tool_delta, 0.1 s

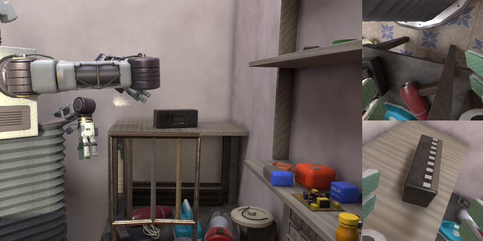R -165 77 1437, 74 61 29, 36 1 -93, 112. L -394 336 1340, 13 95 -28, -46 31 83, 112. Camera 1016, 0 12 99, 100 -2 0

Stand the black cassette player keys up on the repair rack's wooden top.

done
